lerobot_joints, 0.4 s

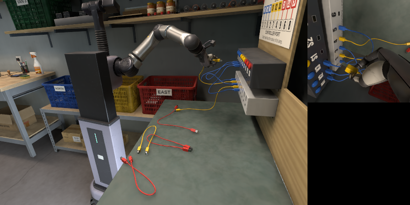R joints 143 31 -111 95 95 -89 76, 165 -660 338, 85 -52 -7, -5 6 -100, 2, tips 13 29 104, 13 49 105, 5 38 53, -8 36 47. Torso joints 739. Base. Camera -842 -785 521, 82 42 -39, 43 -90 -7
{"j1.pos": 142.9, "j2.pos": 31.3, "j3.pos": -111.3, "j4.pos": 95.4, "j5.pos": 95.1, "j6.pos": -88.5, "j7.pos": 75.6, "grip.pos": 3, "thumb_x.pos": 12.6, "thumb_y.pos": 29.1, "thumb_z.pos": 103.8, "index_x.pos": 13.5, "index_y.pos": 49.3, "index_z.pos": 104.7, "middle_x.pos": 5.4, "middle_y.pos": 38.1, "middle_z.pos": 53.1, "ring_x.pos": -8.3, "ring_y.pos": 36.5, "ring_z.pos": 46.7, "t1.pos": 739.3, "forward.pos": 0.0, "left.pos": 0.0, "turn_left.pos": 0.0}

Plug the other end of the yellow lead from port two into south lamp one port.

{"j1.pos": 140.9, "j2.pos": 39.7, "j3.pos": -103.8, "j4.pos": 81.4, "j5.pos": 98.7, "j6.pos": -81.1, "j7.pos": 81.2, "grip.pos": 0, "thumb_x.pos": 15.7, "thumb_y.pos": 53.3, "thumb_z.pos": 92.7, "index_x.pos": 18.2, "index_y.pos": 26.2, "index_z.pos": 92.6, "middle_x.pos": 5.4, "middle_y.pos": 38.1, "middle_z.pos": 53.1, "ring_x.pos": -8.3, "ring_y.pos": 36.5, "ring_z.pos": 46.7, "t1.pos": 738.8, "forward.pos": 0.0, "left.pos": -0.1, "turn_left.pos": 0.0}
